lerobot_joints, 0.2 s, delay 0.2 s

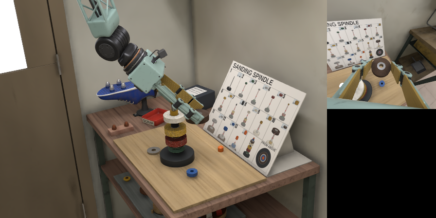R joints -25 45 117 -107 37 -25, 859 167 239, 62 -34 -71, -49 -87 0, 74. Torso joints 230. Camera 225 -1036 858, 36 84 -41, 90 -43 -8
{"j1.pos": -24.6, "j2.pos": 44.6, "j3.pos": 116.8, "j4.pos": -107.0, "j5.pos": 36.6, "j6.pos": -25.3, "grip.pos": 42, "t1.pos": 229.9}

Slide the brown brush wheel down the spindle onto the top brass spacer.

{"j1.pos": -28.8, "j2.pos": 39.2, "j3.pos": 115.8, "j4.pos": -97.6, "j5.pos": 35.4, "j6.pos": -36.3, "grip.pos": 40, "t1.pos": 229.9}
